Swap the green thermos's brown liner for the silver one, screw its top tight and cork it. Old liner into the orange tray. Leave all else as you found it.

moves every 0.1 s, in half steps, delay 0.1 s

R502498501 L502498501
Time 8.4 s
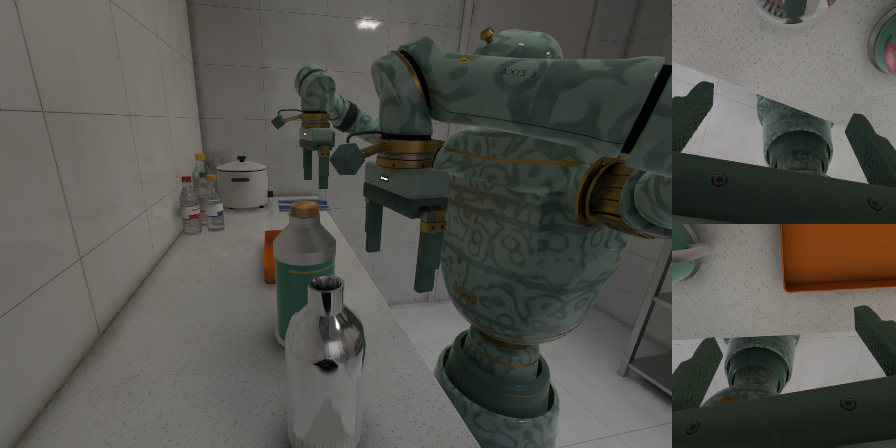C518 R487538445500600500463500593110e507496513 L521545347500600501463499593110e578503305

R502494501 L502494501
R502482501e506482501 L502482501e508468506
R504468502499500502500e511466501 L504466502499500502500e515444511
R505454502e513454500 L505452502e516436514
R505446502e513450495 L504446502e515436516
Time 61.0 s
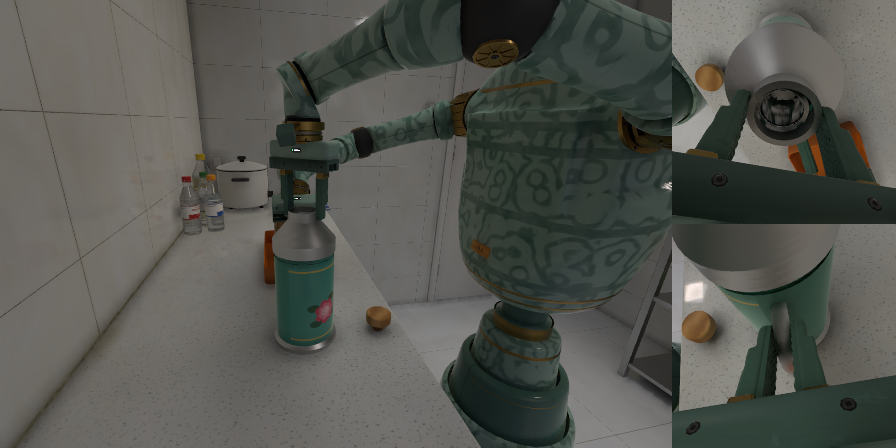C518 R482567409514567427402500480014e519515503 L487541390500600500416499554055e539476340

L502502501499608498500
L502502501499608498500
L502502501499610498500
L502502501499610498500
L502504501499610498500
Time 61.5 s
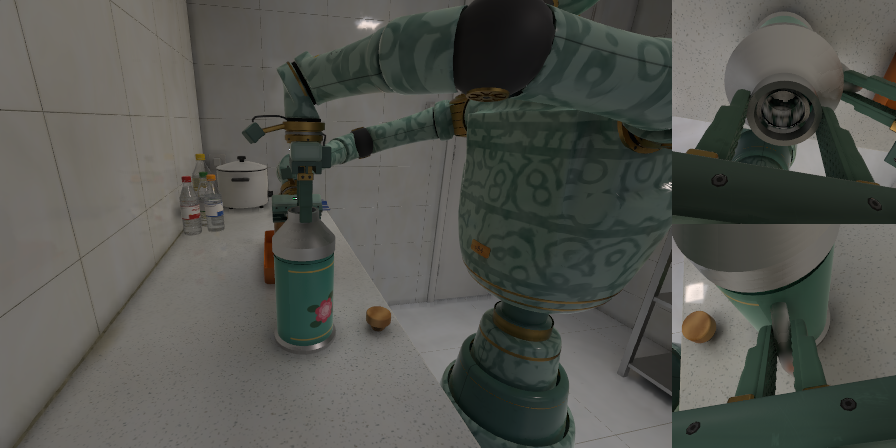C518 R482567409514566427402500480014e519515503 L487541390499600500503500600055e538485338

L502504501499610498500
L502504501499610498500
L501504502499612498500
L501504502498612499500
L501504502500612500500
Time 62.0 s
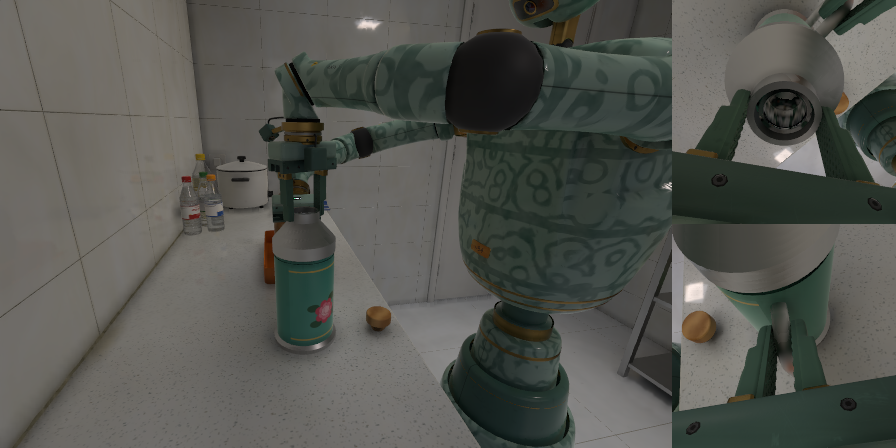C518 R482567409514567427402500480014e519515503 L487541389500600500588500548055e537493338

L501504502501610498500
L501504502501612498500
L503504505501612498500
L503504503501610498500e502538509
L503504503501610498500
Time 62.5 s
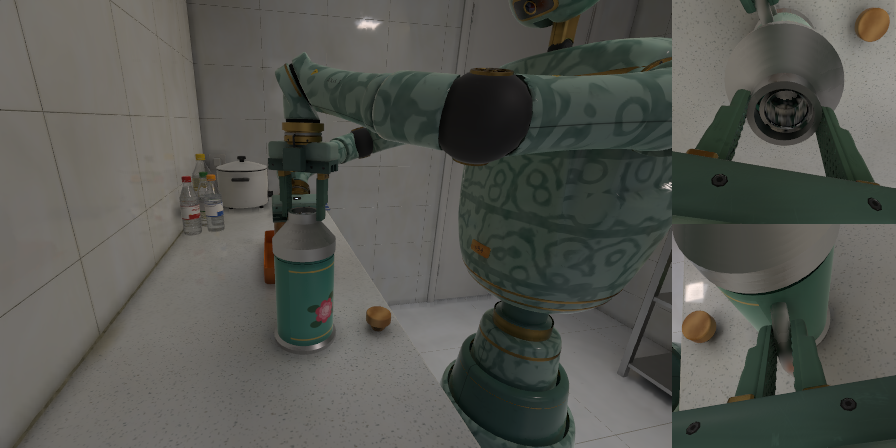C518 R482567409515567427402500480014e519515503 L486541389499600500585501448055e537501340

L503504503501610496500
L503504503499612496500
L503504503499612498500
L503504503499612498500
L504504501499608498500e500510506
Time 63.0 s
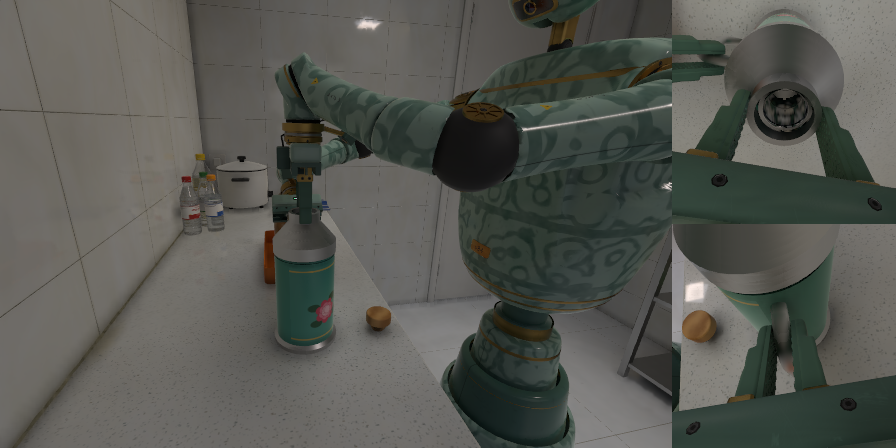C518 R482567409515567427402499480014e519515503 L486541390499600500499500400055e538508343

L504504501499612498500e499502502
L504504501499612498500e499502502
L504504501499610498500e499500502
L504504501499602498513
L502504501499564498500
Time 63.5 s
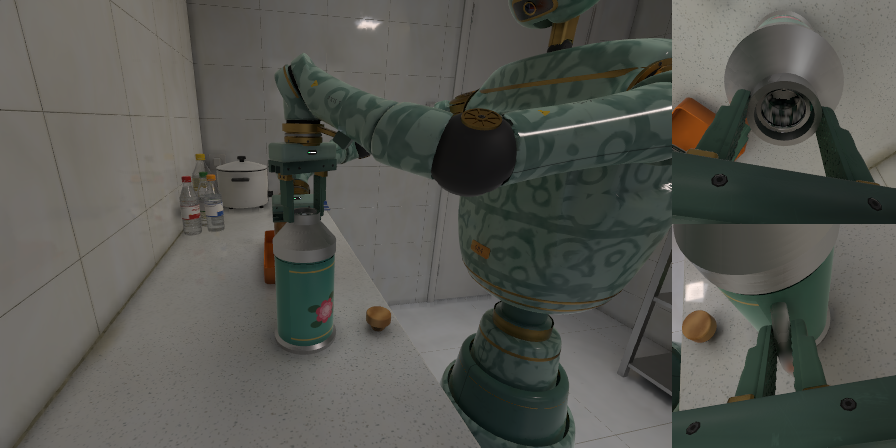C518 R482567409515567427402500480014e519515503 L487541390500600500414500449063e538509343

L502502501500524500500
hold
L502500501500492500500
L502500501500454500500
L500498500500412500500
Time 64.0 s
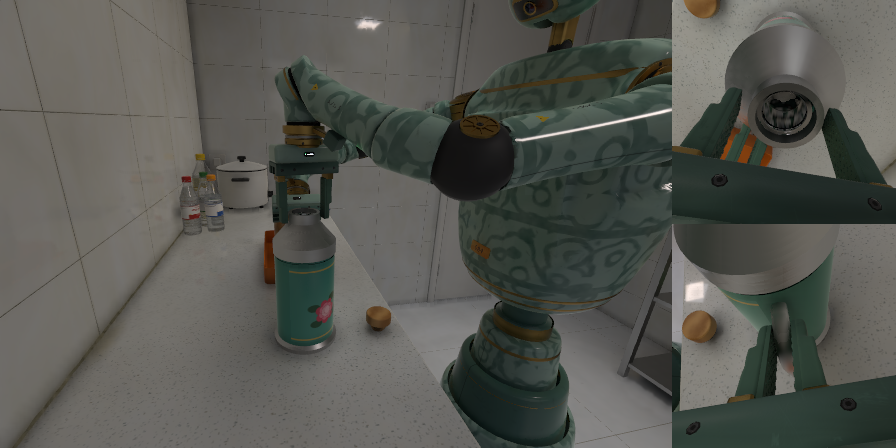C518 R482567409515567427402500480014e519515503 L487542390500600500416500445068e538509343

L501498498499394502500
L502498501499390502500
L502498501499390502500
L500498500500390500500
L500498500500390500500
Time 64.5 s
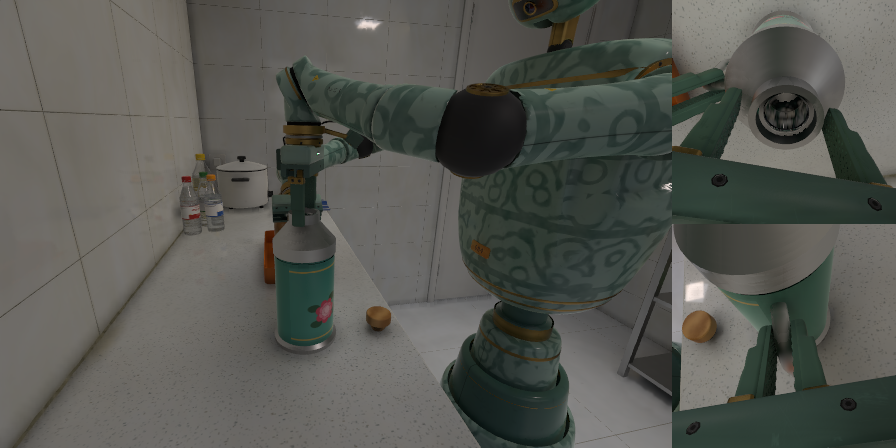C518 R482567409515567427402500480014e519515503 L487542390500600500504500400068e537501340

L501498498499392502500
L502498499499392502500
L502498501501392502500
L500498500501390502500
L502498501500390500500
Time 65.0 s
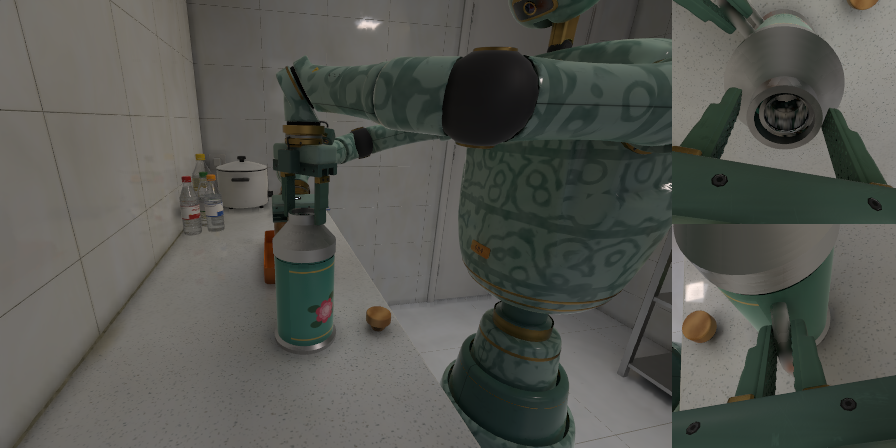C518 R482567409515567427402500480014e519515503 L487542390499600500589501454068e537493338

L502498501500392500500
L502498501500390500500
L500498500500390500500
L500498500499392502500
L502498501499390502500
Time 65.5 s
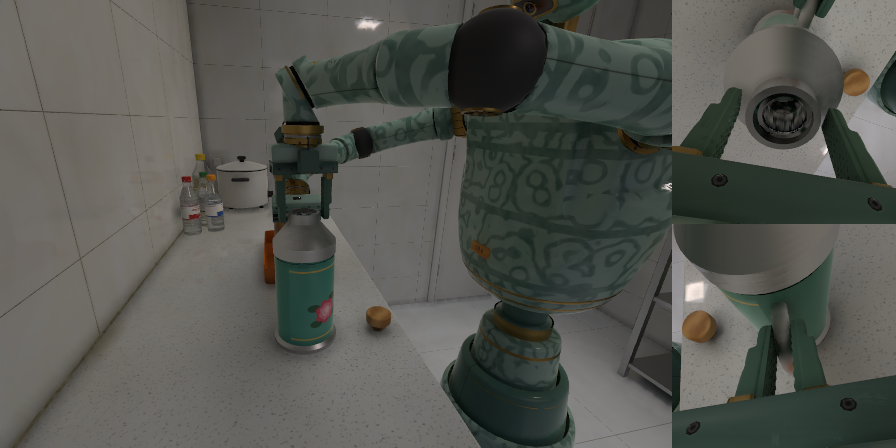C518 R482567409515567427402500480014e519515503 L487542390500600499585500552068e538485339

L502498501502398501500
L500498500502436501500
L502498499500478500500
L502498499
L500498500500502500460
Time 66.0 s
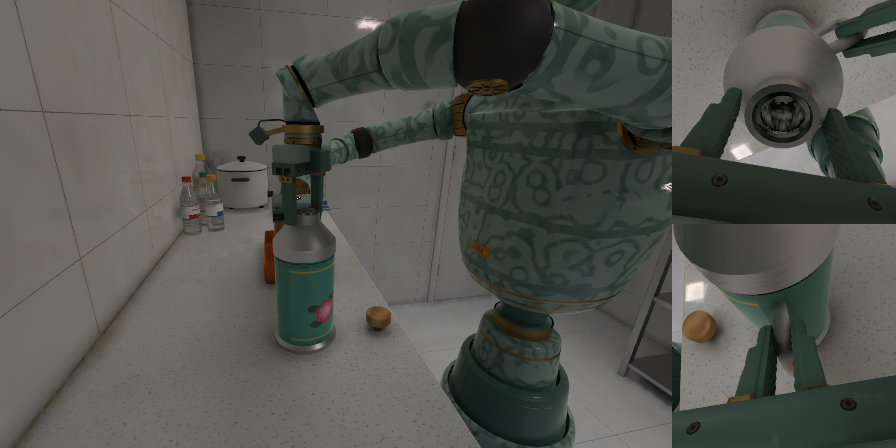C518 R482567409515567427402500480014e519515503 L487542390500600500550500587068e538482339

L500498500500502500460
L502498501500500500460
L502500501500500500490
L502500501500508500490
L502500501500546500490
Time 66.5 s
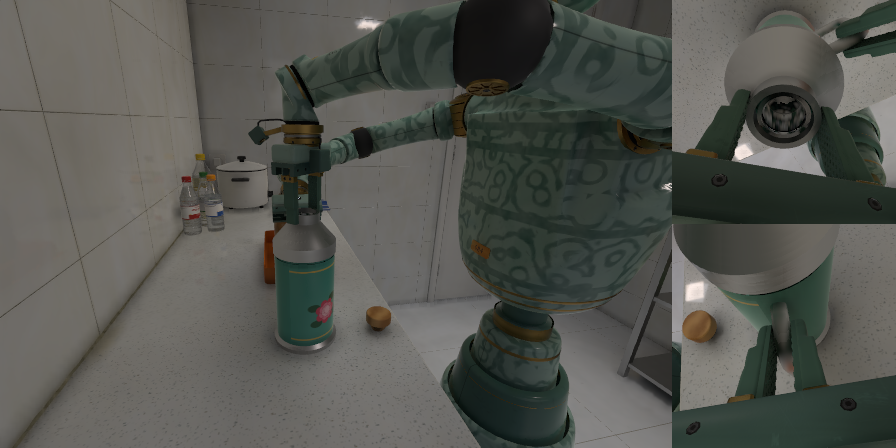C518 R482567409515567427402500480014e519515503 L487542390500600500552500585055e538482339

L502500501500588500500
L502500501500606500500
L502500501501608498500
L502500501501610498500e498524499
L502500501501608498500
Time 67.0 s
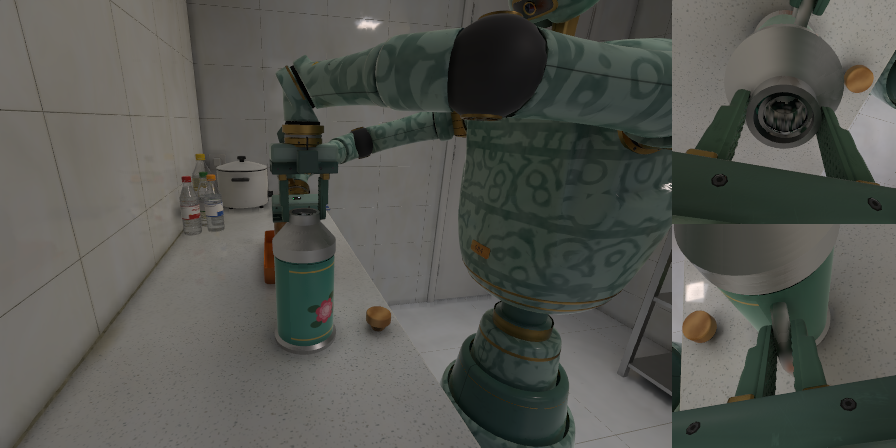C518 R482567409515567427402500480014e519515503 L487542390500600500600500508055e537489338

L502500501501610498500
L502500501499610498500
L502502501499608498500
L502502501499608498500
L504502501499608498500
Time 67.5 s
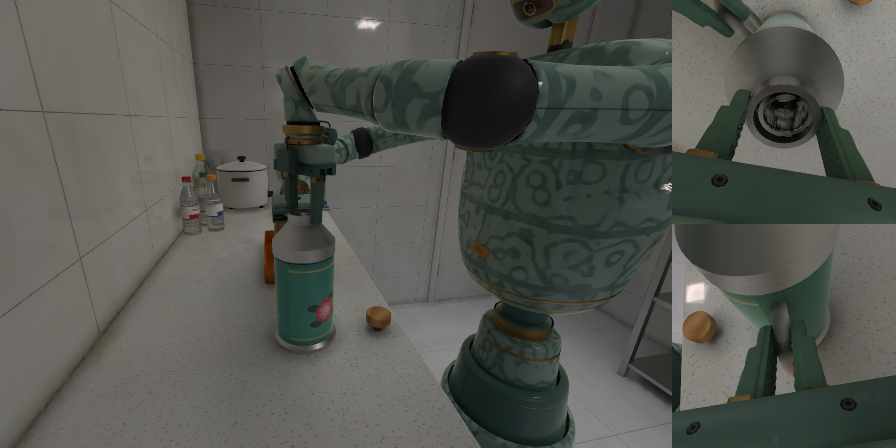C518 R482567409515566427402500480014e519516503 L487542390499600500556501417055e537497338

L502502501499608498500
L502502501499610498500
L502502501499608498500
L502502501499608498500
L502502501498610499500
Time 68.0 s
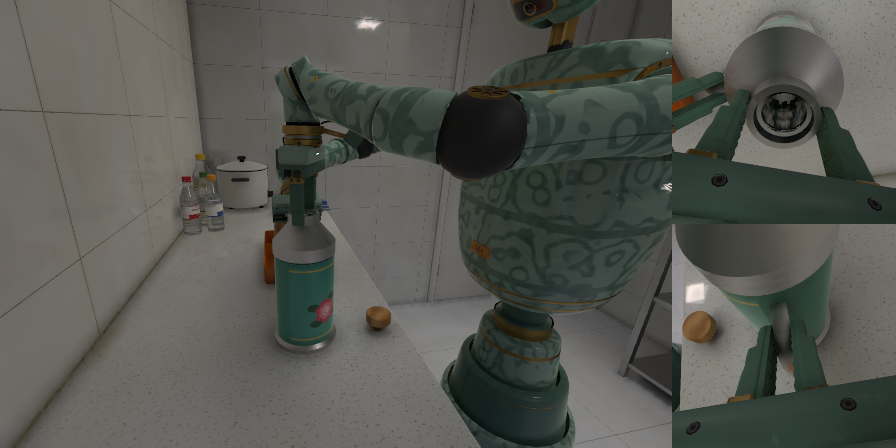C518 R482567409515566427402500480014e519516503 L487542390500600501458501409055e538505340

L501502502498610499500
L501502502498602499500
L501502502500562500500
L501502502500522500500
L501502502500504500500
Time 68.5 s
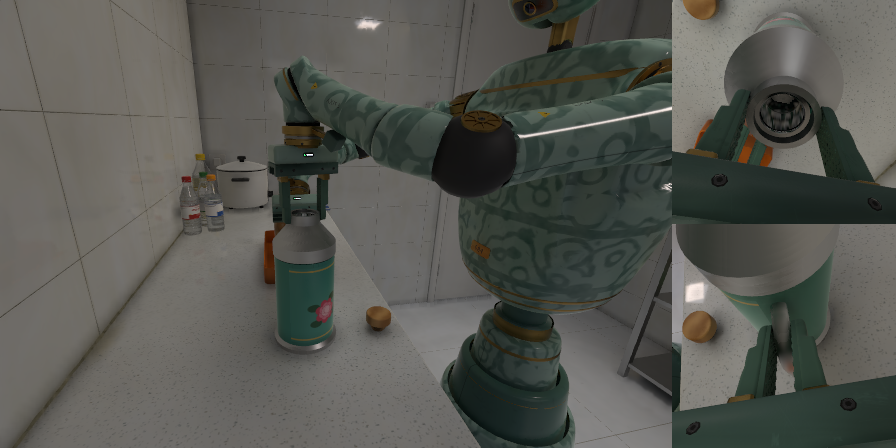C518 R482567409515567427402500480014e519516503 L487542389500600500409500458055e538509343

hold
hold
L501502502500498500513
hold
hold
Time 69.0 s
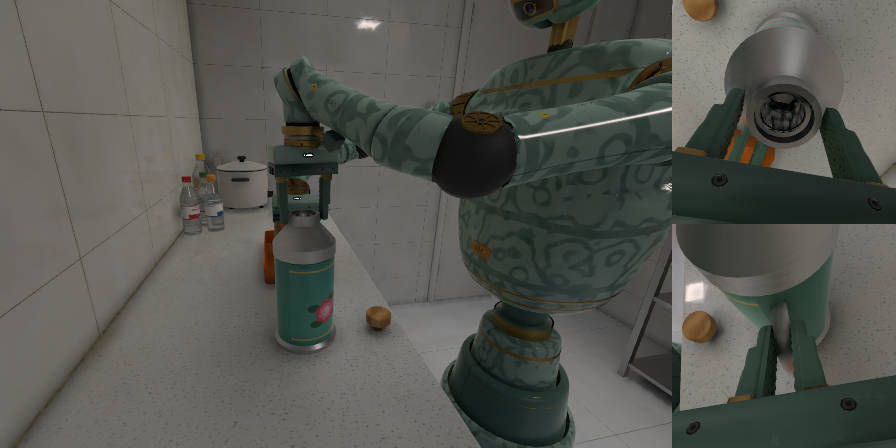C518 R482567409515567427402500480014e519516503 L487543389500600500409500458068e538510343

L501498502
L502498501499492502500
L502498501499454502500
L502498501500414500500
L502498501500396500500
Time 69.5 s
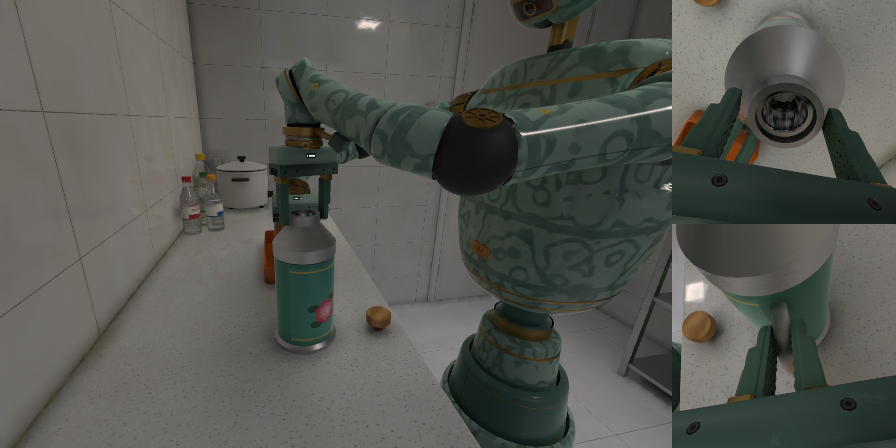C518 R482567409515567427402500480014e519516503 L487543390500600500428500431068e538507342

L500498500499388502500
L501498498499390502500
L502498501500390500500e500478494
L502498501500392500500
L500498500499392502500
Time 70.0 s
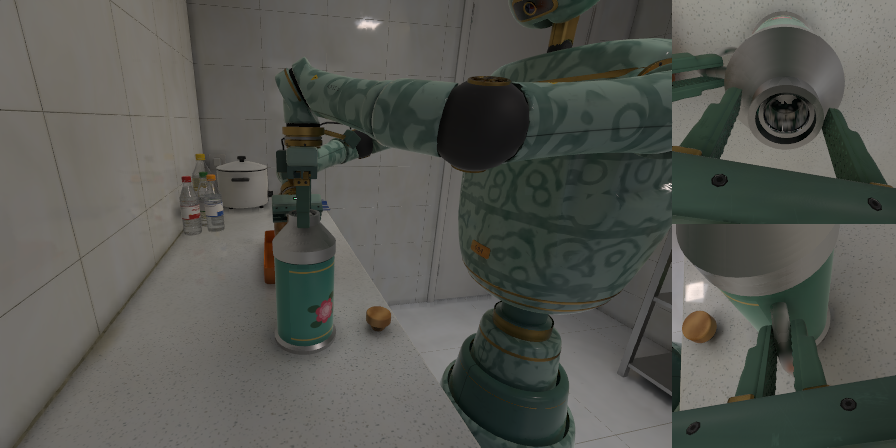C518 R482567409515567427402500480014e519516503 L487543390500600500524500403068e537500339

L501498498499390502500
L502498501499390502500
L502498501499390502500
L502498501502390501500
L502498501502392501500
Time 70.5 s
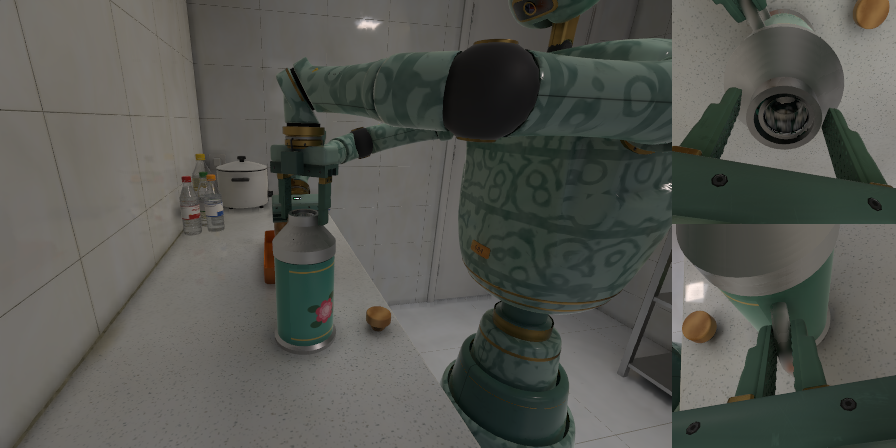C518 R482567409515567427402500480014e519516503 L487543390500600500596500472068e537492338

L500498500500390500500
L500498500499392502500
L502498501499392502500
L502498501500392500500
L502498501502398501500
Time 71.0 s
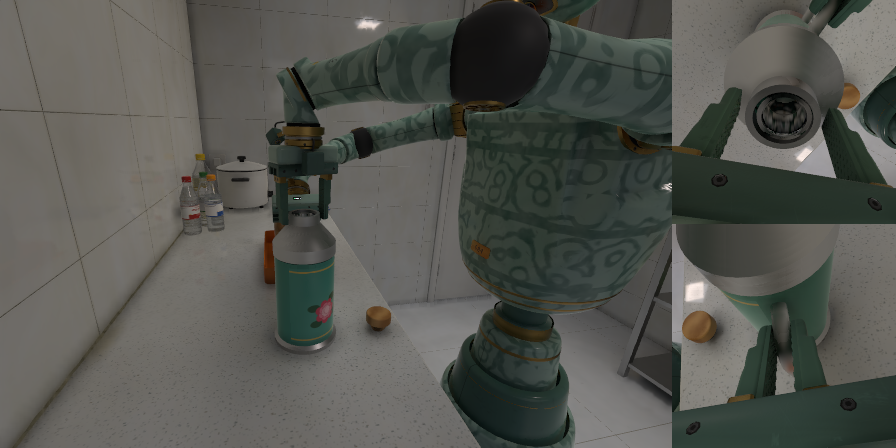C518 R482567409515567427402500480014e519516503 L487543390500600500573500569068e538484339

L502498501500436500500
L502498501500478500500
L500498500
L500498500500502500460
L500498500500502500460
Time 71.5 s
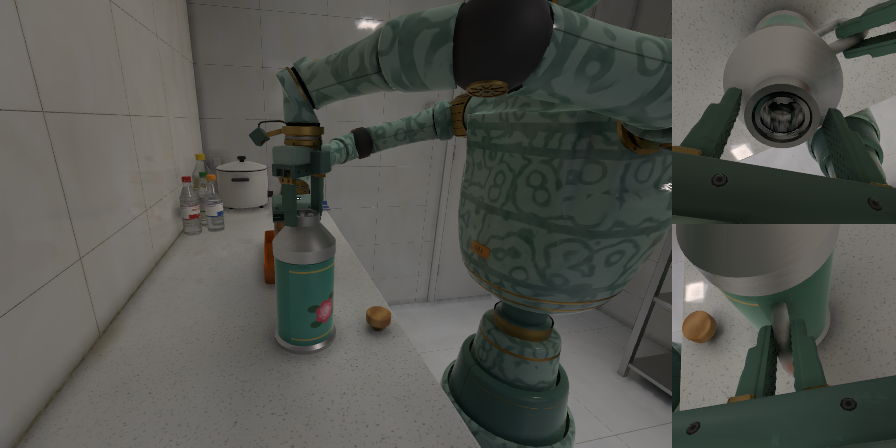C518 R482567409515567427402500480014e519515503 L487542390500600500550500587054e538482339

L502500501500500500460
L502500501500500500490
L502500501500508500490
L502500501500546500490
L502500501500588500500
L502500501501608498500
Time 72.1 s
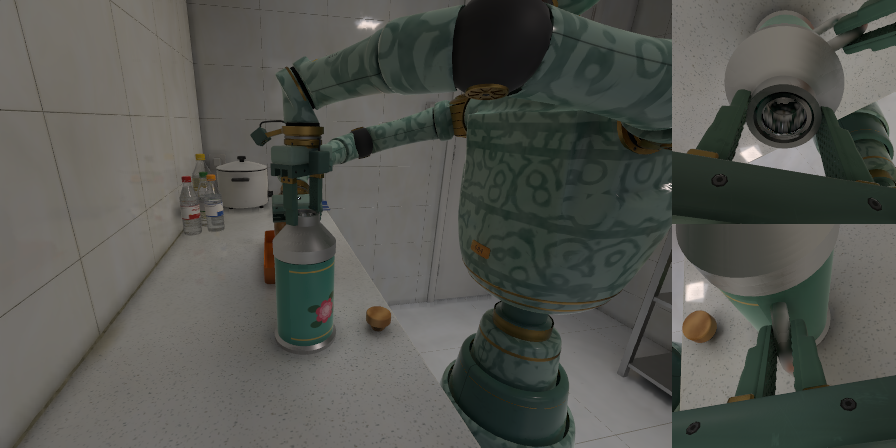C518 R482567409515567427402500480014e519515503 L487542390500600500569500572054e538485338

L502500501501608498500
L502500501501608498500e498524499
L502500501501608498500
L502500501499610498500
L502500501499610498500
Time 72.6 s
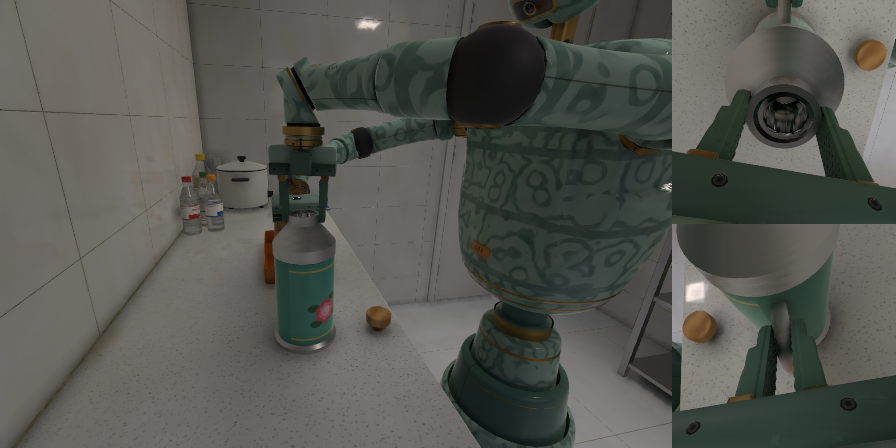C518 R482567409515567427402500480014e519516503 L487543390499600500597501477054e537493338

L502502501499610498500
L504502501499610498500
L504502501499610498500
L502502501499608498500
L502502501497610497500
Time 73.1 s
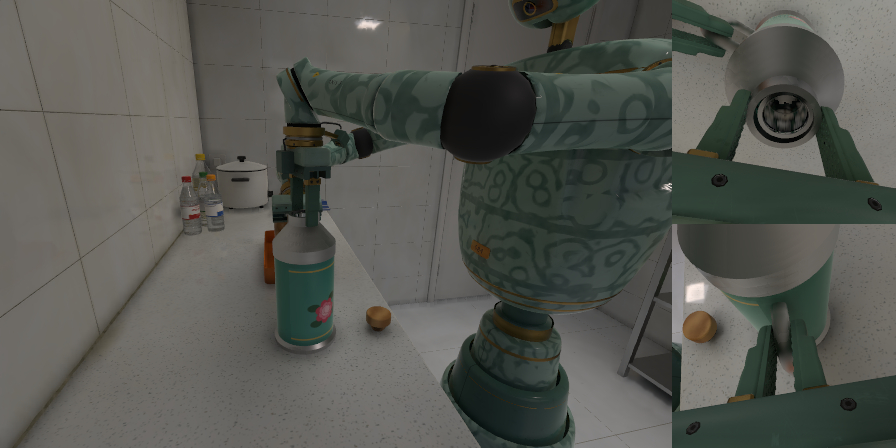C518 R482567409515566427402500480014e519516503 L487543390499600501529501404054e537501339

L502502501497610497500
L502502501497610497500
L502502501498610499500
L502502501498608499500
L502502501498602499500
